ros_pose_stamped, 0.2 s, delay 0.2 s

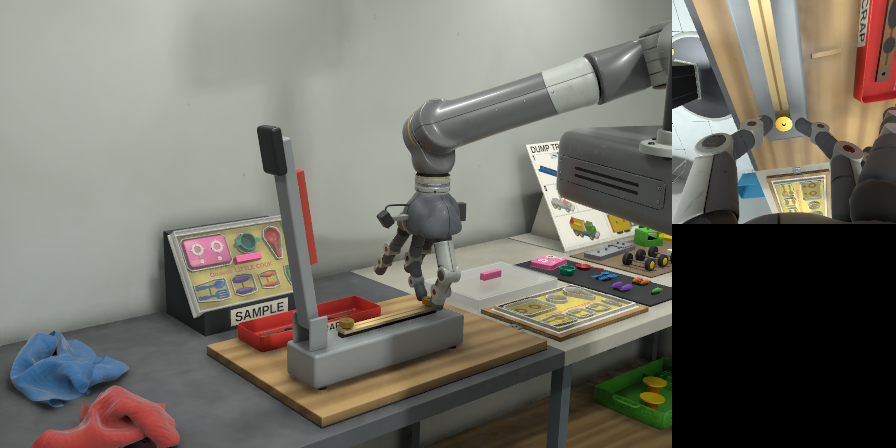R 529 164 117, -1 0 -100, 99 14 -1, 29, tips 0 -27 176, 30 125 157, 0 25 178, -30 122 159. Camera -691 689 543, 93 -27 -23, -28 -96 1
pose: {position: {x: 0.5291, y: 0.1641, z: 0.1167}, orientation: {x: -0.656, y: -0.755, z: 0.002, w: 0.002}}
gripper: {position: 0.0295}
thumb: {thumb_x: 0.0000, thumb_y: -0.0273, thumb_z: 0.1759}
index: {index_x: 0.0303, index_y: 0.1247, index_z: 0.1569}
middle: {middle_x: 0.0000, middle_y: 0.0254, middle_z: 0.1781}
ring: {ring_x: -0.0303, ring_y: 0.1222, ring_z: 0.1593}

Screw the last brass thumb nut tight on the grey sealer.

pose: {position: {x: 0.5290, y: 0.1642, z: 0.1158}, orientation: {x: -0.313, y: -0.950, z: 0.002, w: 0.001}}
gripper: {position: 0.0298}
thumb: {thumb_x: 0.0000, thumb_y: -0.0271, thumb_z: 0.1759}
index: {index_x: 0.0303, index_y: 0.1244, index_z: 0.1572}
middle: {middle_x: 0.0000, middle_y: 0.0253, middle_z: 0.1780}
ring: {ring_x: -0.0303, ring_y: 0.1248, ring_z: 0.1567}
